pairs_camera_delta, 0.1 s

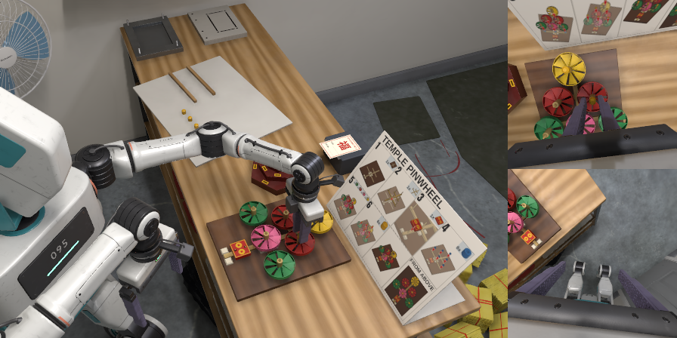R -202 264 1023, 0 69 73, -44 65 -62, 128. L 127 176 1313, 0 69 73, 36 68 -64, 28. Base. Camera 1160, 0 -69 -73

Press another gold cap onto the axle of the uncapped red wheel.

R: position x=+0 y=+0 z=+0 | L: position x=-6 y=-24 z=-12 grip=+3 | base forward=+0 left=+0 turn_left=+0.0
